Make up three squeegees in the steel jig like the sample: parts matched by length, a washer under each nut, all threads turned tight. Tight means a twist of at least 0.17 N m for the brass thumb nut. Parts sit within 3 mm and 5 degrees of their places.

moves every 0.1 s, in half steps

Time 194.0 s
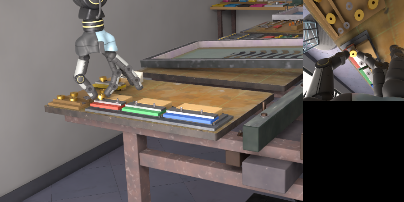C517 R458591602503600501596497528019t500477675i530609669m500519678r470607669e413418574

R500500500500604500500
R500500500500606500500
R500500500497606501500
R500500500497606501500
R500500500500606500500
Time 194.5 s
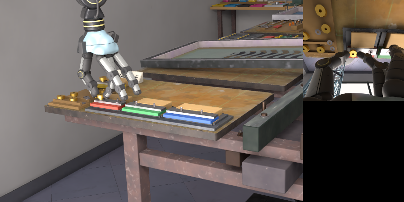C517 R458591602502600498576498435019t500477675i530608669m500519678r470607669e407419585

R500500500501606498500
R500500500498606499500
R500500500498606499500
R500500500500608500500
R501500498500610500500
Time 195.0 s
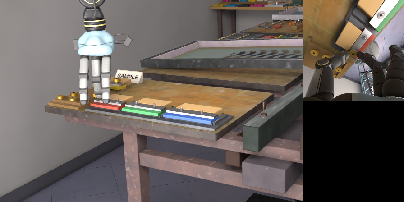C517 R458591602500600498486498401019t500476676i530608669m500519678r470607669e402421595

R502500501500610500500
R502500501500608500500
R501500498500602500500
R501500498500584500500
R500500500498560499500
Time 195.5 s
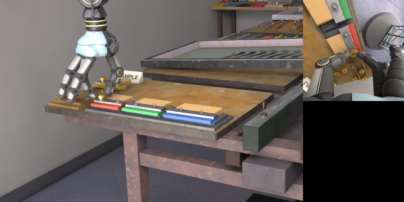C517 R458591602498600499414498449019t500476676i530608669m500519678r470607669e396424606

R500500500498530499500
R500500500500508500500
hold
hold
hold
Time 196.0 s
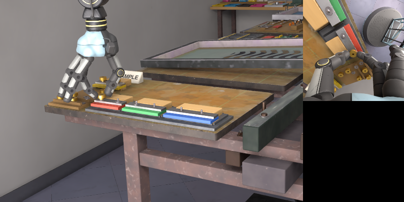C517 R458591602498600499410498456019t500476676i530608669m500519678r470607669e395425608

R500500500500494500500t500502500m500496499
R501498498500486500500t500501500m500499500
R501498498500472500500t500499500m500501500
R500500500500456500500
R500500500500430500500t500499500m500501500
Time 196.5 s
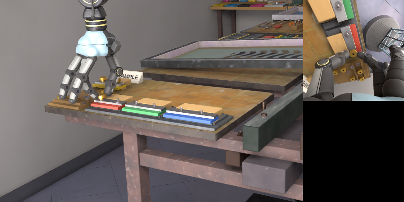C517 R458591602498600498425498434021t500476676i530608669m500520678r470607669e397424605

R500500500500406500500t500498500m500502500
R500500500500394500500t500497500m500502500
R500500500500390500500m500502500
R498500499500390500500t500499500i500504498m500502500r500504498
R498498499500392500500t500501500i500510493r500510494
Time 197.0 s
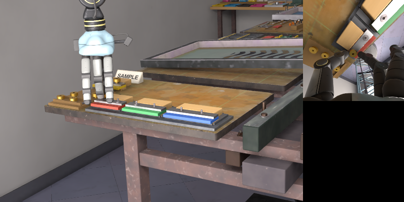C517 R458591602501600497515497401027t500473676i530611668m500523679r470610668e402421595

R500498500500392500500t500501500i500512491r500511492
R500500500500394500500i500510492r500511492
R501500498500394500500i500507494r500508494
R501500498500394500500i500505496r500505496
R500500500500394500500
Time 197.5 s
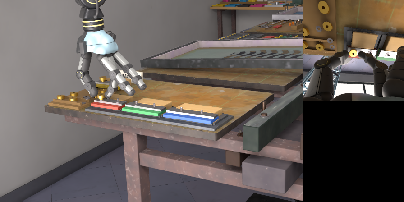C517 R458591602503600499591497459026t500474676i530624657m500524679r470623658e407418584

R500500500502396501500r500501499
R500498500501398503500r500502498
R499498497500398500500
R498500499500398500500
R498502499500398500500r500503497
